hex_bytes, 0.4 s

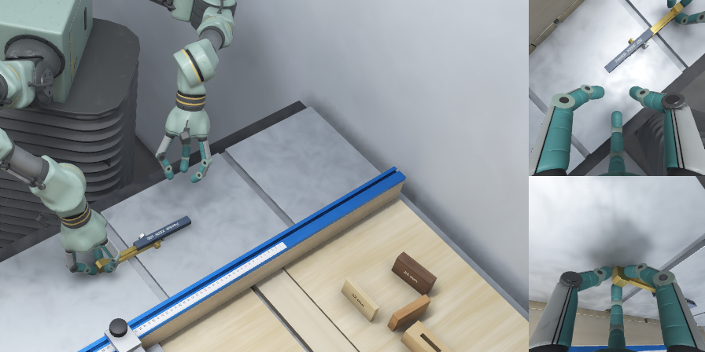R -127 1519 1013, 28 96 -5, 74 -18 64, 22, tips 0 -16 146, 18 10 146, -18 10 146. L 27 1438 1210, -1 90 -43, -89 -20 -40, 42, tips 0 29 146, 25 -15 146, -25 -14 146. Camera 1540, 11 76 64, 99 -14 0

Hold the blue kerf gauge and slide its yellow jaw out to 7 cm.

7B2841597800800800AD180076380F88584580C77B85280C800800800800800800B46800800800800800800800800800
